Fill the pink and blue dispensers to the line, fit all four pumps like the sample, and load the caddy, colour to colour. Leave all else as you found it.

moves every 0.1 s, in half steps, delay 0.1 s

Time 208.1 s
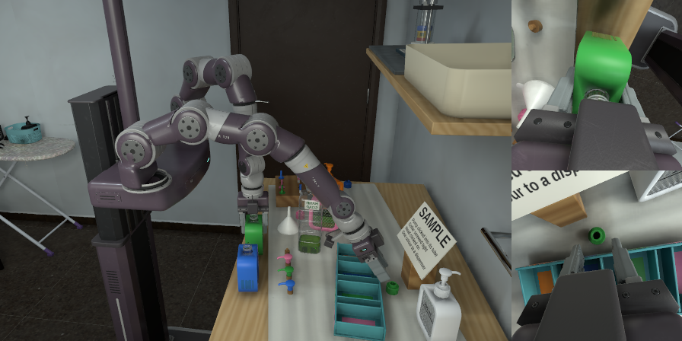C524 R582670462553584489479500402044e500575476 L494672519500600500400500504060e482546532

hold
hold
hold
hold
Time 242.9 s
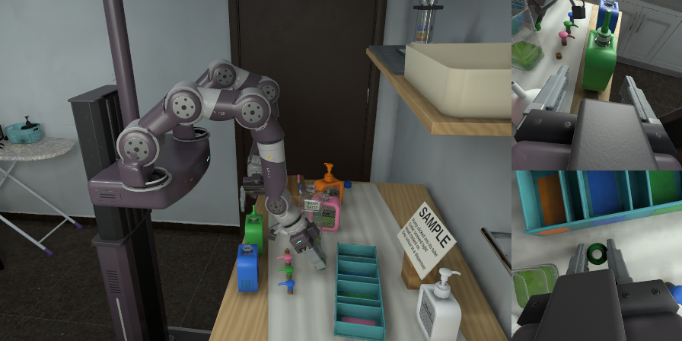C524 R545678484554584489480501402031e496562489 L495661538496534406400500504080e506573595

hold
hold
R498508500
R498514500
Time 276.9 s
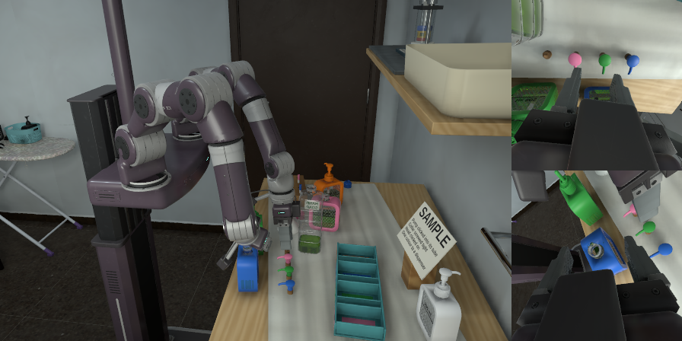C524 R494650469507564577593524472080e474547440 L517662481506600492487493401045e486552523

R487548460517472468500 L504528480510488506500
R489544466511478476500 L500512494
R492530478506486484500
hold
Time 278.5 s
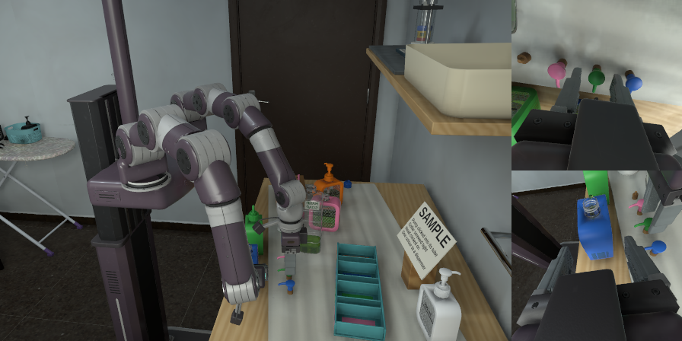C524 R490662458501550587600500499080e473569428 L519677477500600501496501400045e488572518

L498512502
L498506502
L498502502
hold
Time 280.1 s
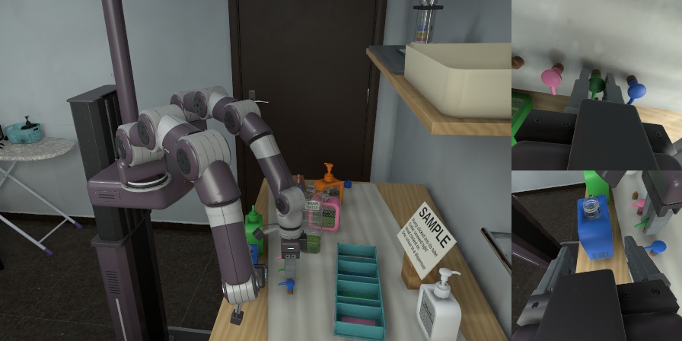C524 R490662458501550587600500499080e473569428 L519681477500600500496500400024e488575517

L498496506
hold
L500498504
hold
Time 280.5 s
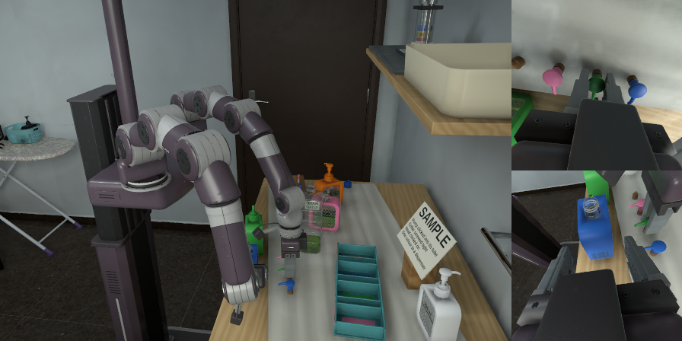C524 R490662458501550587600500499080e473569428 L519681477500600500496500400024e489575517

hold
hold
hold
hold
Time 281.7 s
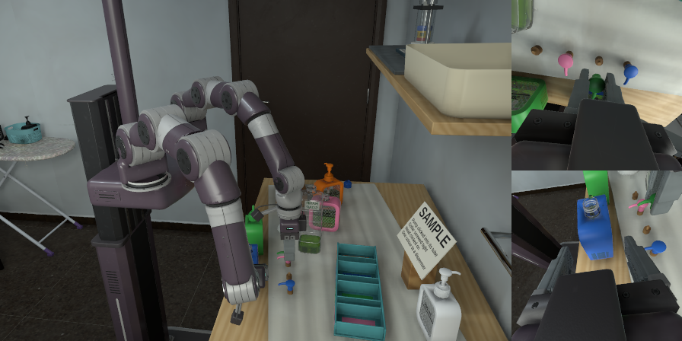C524 R490662458501550587600500499080e473569428 L518665479501600499496499400024e487559520

L452426575502496502500
L446434585502494502500
L444440587502494502500e461422559
L446442587502494502500e457432559
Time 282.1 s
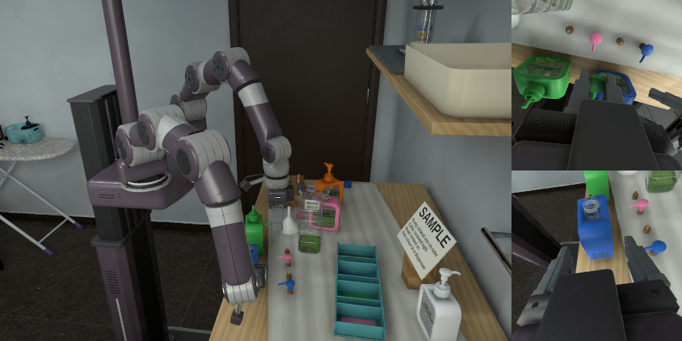C524 R490662458501550587600500499080e473569428 L510649492501600499500499400024e481538529

L446444585e459434561
L448448581502496500500e461436557
L452474573502496502500e471458543
L461502561502496502500e485482526
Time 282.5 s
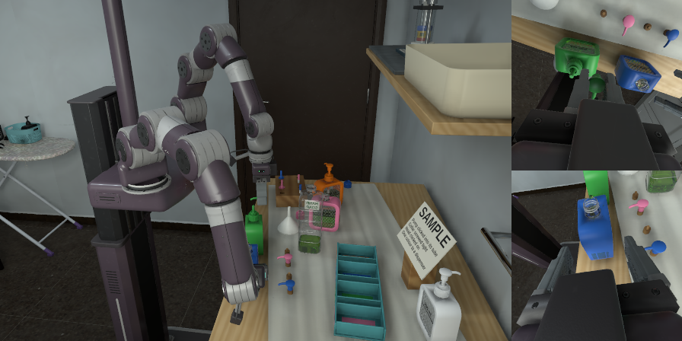C524 R490662458501550587600500499080e472569428 L499638509501600499503499400024e472524542

L475532539e506506502
R500498502 L490544518502498500500e514520484
L496532506e512518484
L498512502e504506494
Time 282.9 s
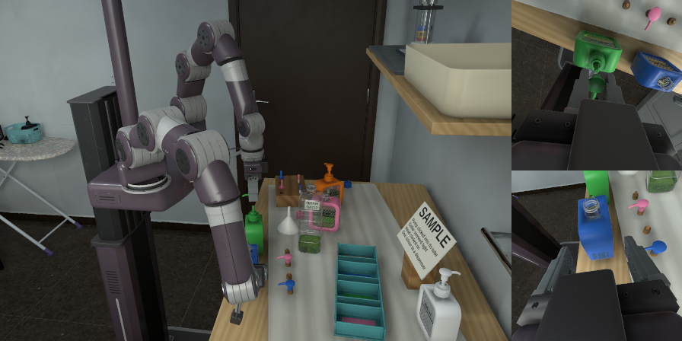C524 R490662458501550587600500499080e472569428 L494642518500600500505500400024e472524544

Le502502500
hold
hold
hold
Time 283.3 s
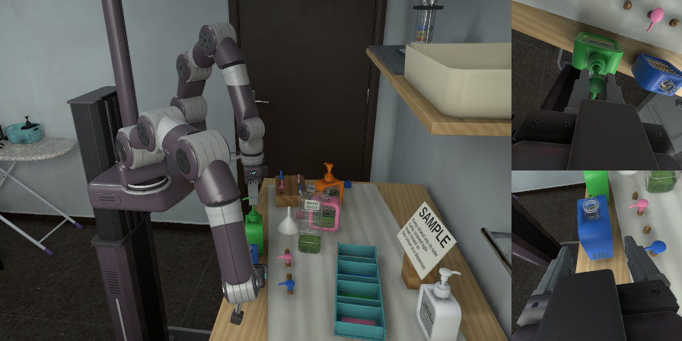C524 R490662458501550587600500499080e472569428 L494644518500600501505500400024e473525543

hold
L500502504500504500500
L500506504500508500500
L500508504
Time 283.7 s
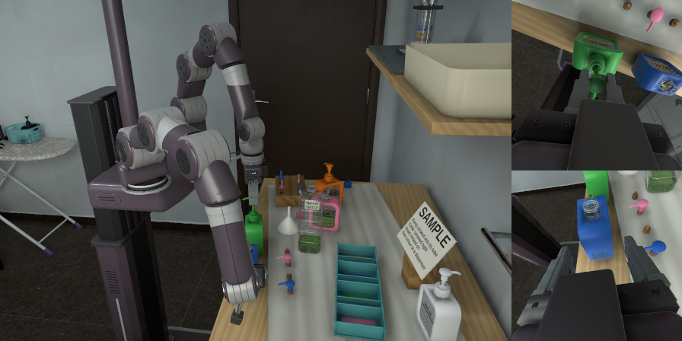C524 R490662458501550587600500499080e473569428 L494644518500600501504501400024e473525543

L500508502
L500510502
L498512502
hold
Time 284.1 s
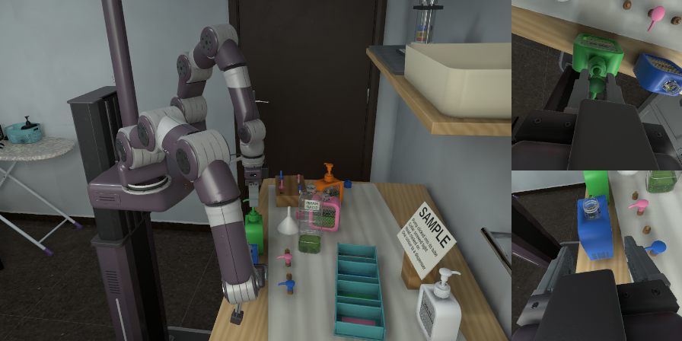C524 R490662458501550587600500499080e473569428 L495646518500600501502501400024e474526542

hold
L498514502
hold
L498506504
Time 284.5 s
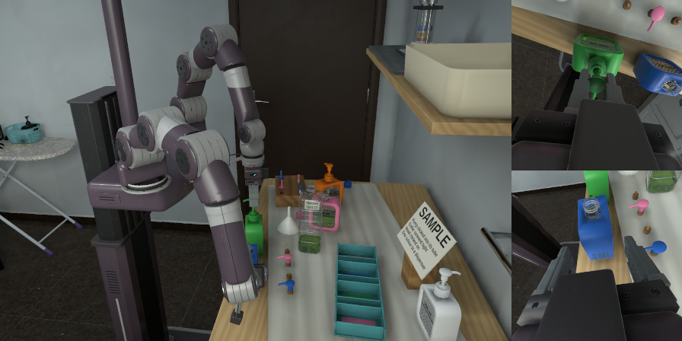C524 R490662458501550587600500499080e473569428 L495646518500600501502501400024e474526542

L498496504
L496492502
L494492502
L494500504
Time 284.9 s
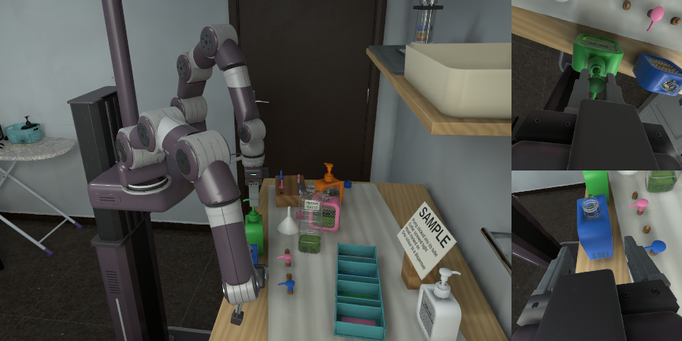C524 R490662458501550587600500499080e472569428 L495645518500600501502501400024e473526543

L496504504
L500510502
L500512500
L498510502
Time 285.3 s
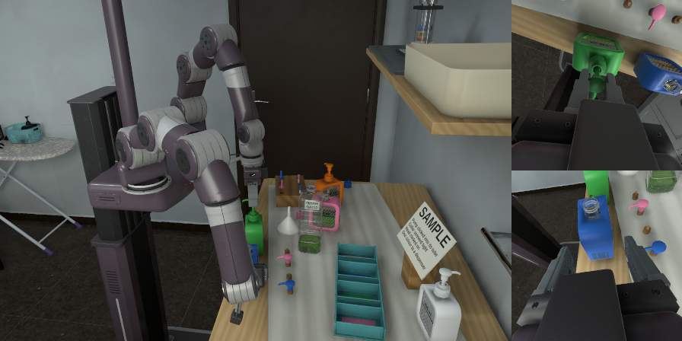C524 R490662458501550587600500499080e472569428 L494646518500600501502501400025e473526542

hold
hold
hold
L498512504
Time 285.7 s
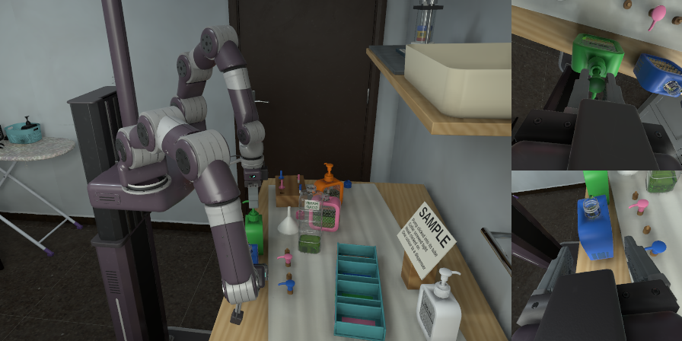C524 R490662458501550587600500499080e473569428 L494647518500600501502501400024e474527542

L498520504
L498524504
L498524504
L498524504
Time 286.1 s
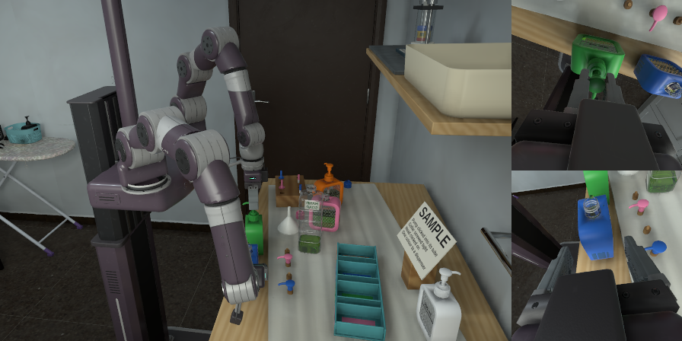C524 R490662458501550587600500499080e473569428 L494648518500600500502500400025e475528541

hold
hold
hold
hold
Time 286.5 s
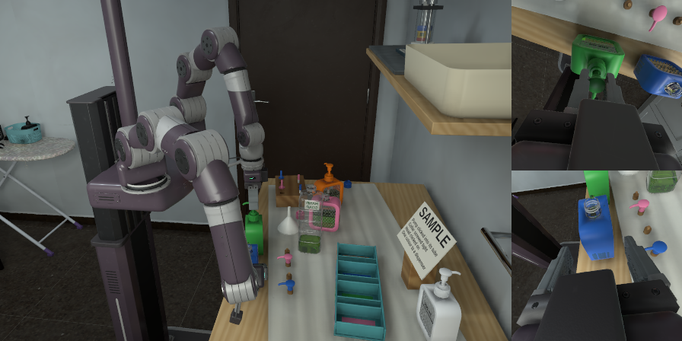C524 R490662458501550587600500499080e473569428 L494648518501600500502500400024e475528541

hold
hold
hold
L498512504
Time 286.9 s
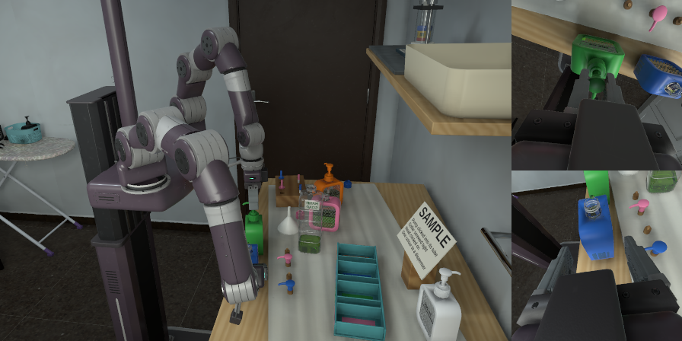C524 R490662458501550587600500499080e473569428 L494648518500600500502500400024e475528541

L498500504500500500521
L498498504
hold
hold
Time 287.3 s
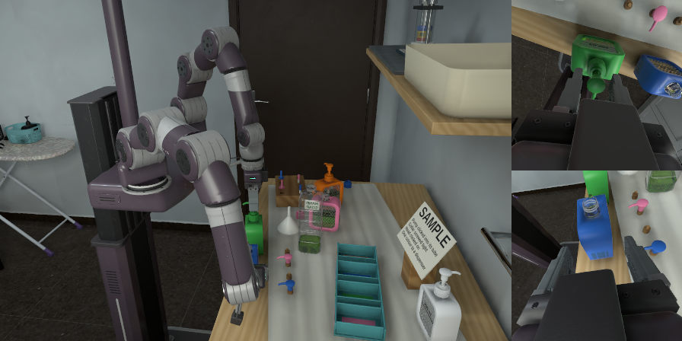C524 R490662458501550587600500499080e472569428 L494648518500600501502501400045e474528541

L496492502
L498468502
L500440504500500500485
L502420518500494500500
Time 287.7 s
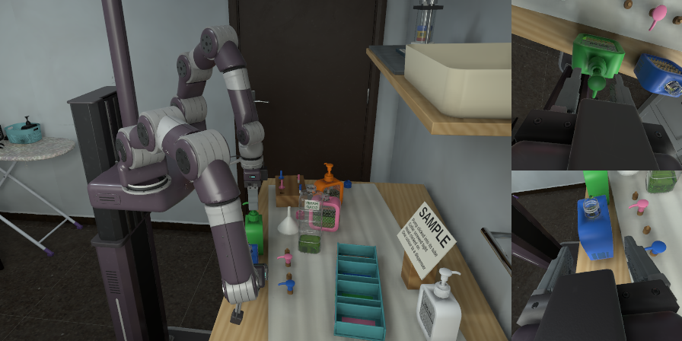C524 R490662458501550587600500499080e472569428 L494646518501600500502500400045e473526542

L505418538500488498500
L514448570502482498500
L524486597504478498500
L528514611504474496500
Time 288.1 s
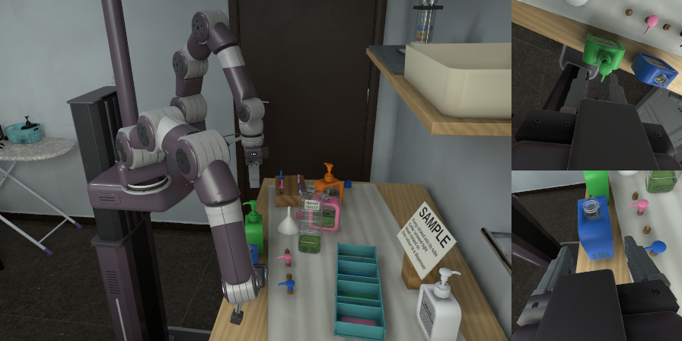C524 R490662458501550587600500499080e473569428 L496631525502600500509500400030e467516554

L528526613504472494500
L526530611504470494500
L526530613504470494500
L526530613504468494500
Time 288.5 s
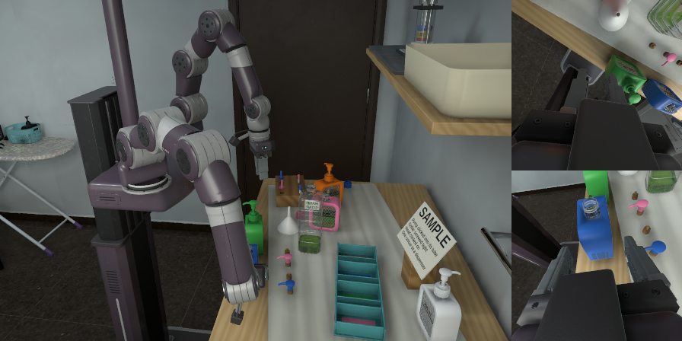C524 R490662458501550587600500499080e472569428 L502635547504600502528501404030e471516562

L526532613506468494500
L528530613506468494500
L528530613506468494500
L526530613504468494500
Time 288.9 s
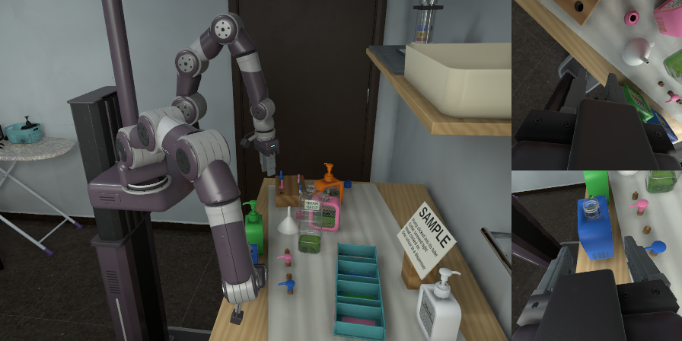C524 R490662458501550587600500499080e472569428 L508642569506600506549502413030e479520572

L526528611504468494500
L526528613506470494500
L526528613506470494500
L526526611504472494500
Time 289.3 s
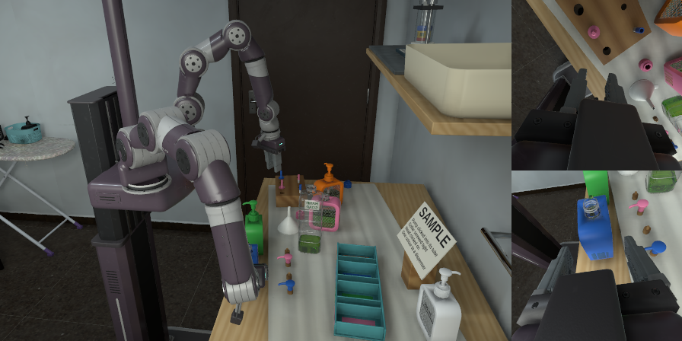C524 R490662458501550587600500499080e472569428 L514649591508599509567501426030e485526584

L526524607504474496500
L524522599504476496500
L520518586504480496500
L516514574504484496500
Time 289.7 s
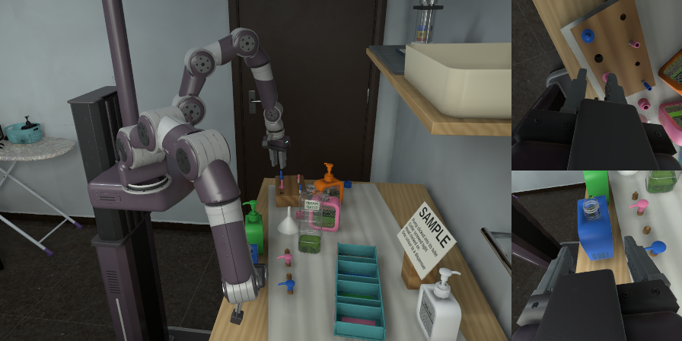C524 R490662458501550587600500499080e472569428 L520654612509599512579500439030e489533597

L513510562504488498500
L507504538
hold
L500498504
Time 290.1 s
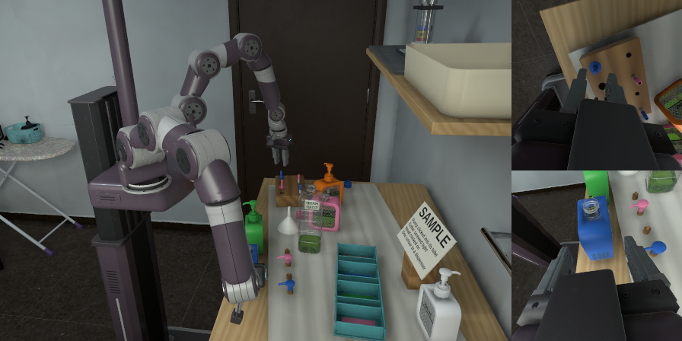C524 R490662458501550587600500499080e472569428 L523657624509599515584500446030e491537604

hold
hold
hold
hold
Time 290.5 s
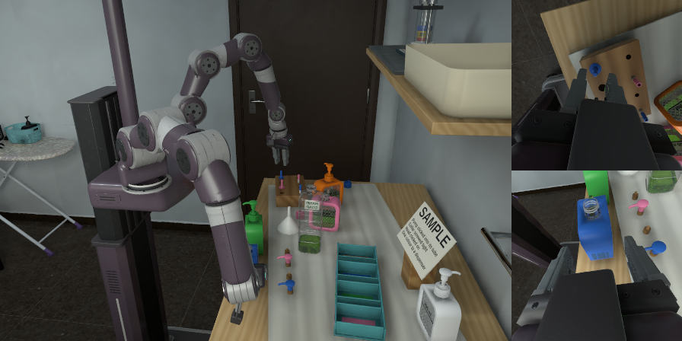C524 R490662458501550587600500499080e472569428 L523657625509598515584500446030e491537604

L496520498
L494540498
L496546498
L498540500
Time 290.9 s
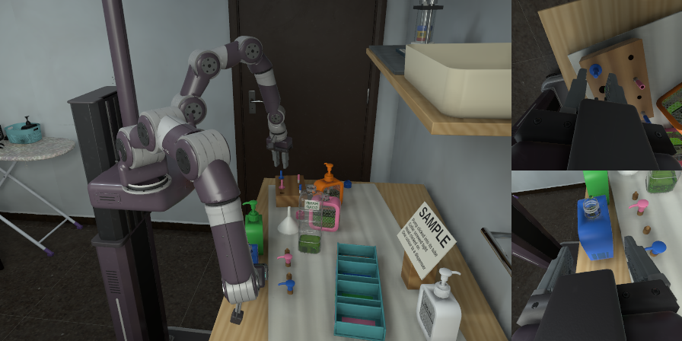C524 R490662458501550587600500499080e472569428 L523661624509598515584501446030e492540604

L498530500500500498500
L498520502
L498512502
L498508500
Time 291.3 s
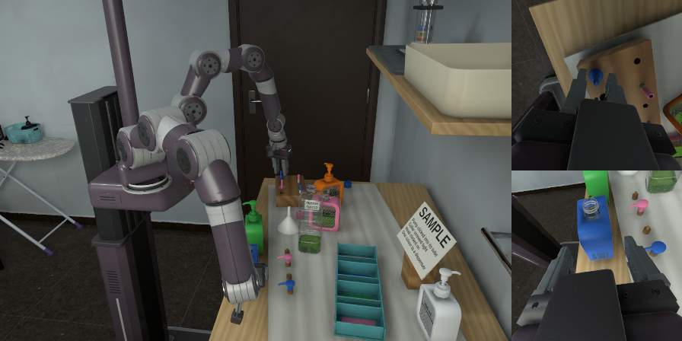C524 R490662458501550587600500499080e472569428 L523668624509598515584500447030e493547605

hold
hold
hold
L498498502500500500470
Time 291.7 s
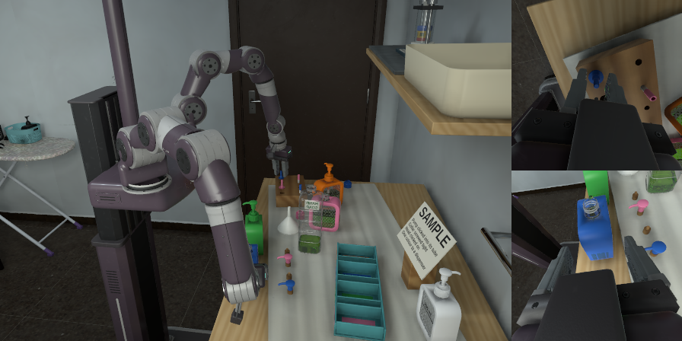C524 R490662458501550587600500499080e472569428 L523669624510598515584500446030e493548605

hold
hold
hold
hold
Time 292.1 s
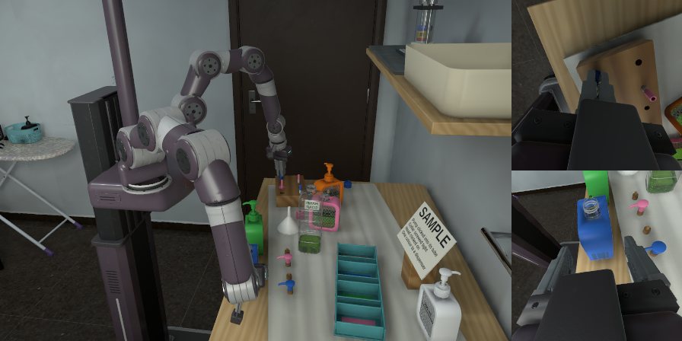C524 R490662458501550587600500499080e472569428 L523669624509598515584500446007e493548605

hold
hold
hold
L498500500
